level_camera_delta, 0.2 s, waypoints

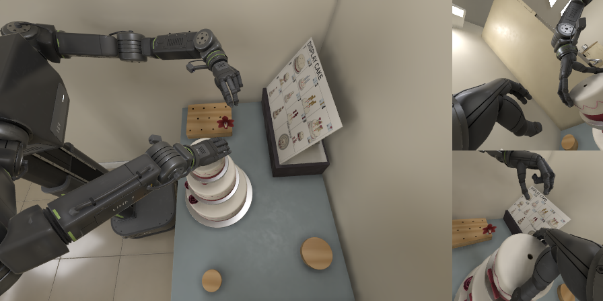R -106 571 281, -14 97 18, 82 1 57, 81, tips 13 -28 92, 18 106 93, 4 107 95, -11 107 91, -25 103 73. L -23 497 414, 28 70 -65, -28 71 64, 44, tips 13 -11 105, 20 -68 106, 5 -67 105, -8 -34 55, -18 -33 50. Base. Camera 953, -6 89 46, 100 7 0

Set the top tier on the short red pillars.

R501487500500500500500t500502501i500500500m500500500r500501500l500500500 L501501500502500501501t500500500i500500500m500500500r500500500l500501499 B500500500
